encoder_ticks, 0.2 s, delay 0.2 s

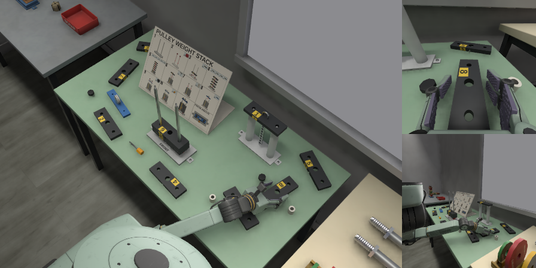R joints -101 52 105 125 152 39 -26, 760 113 28, 89 -15 -42, -16 -99 1, 73. Torso joints 615. Base. Camera 85 -211 1418, 38 42 -82, 73 -69 -1
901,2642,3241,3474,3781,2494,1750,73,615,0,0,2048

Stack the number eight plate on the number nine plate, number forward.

900,2642,3241,3474,3781,2494,1750,18,615,0,0,2048
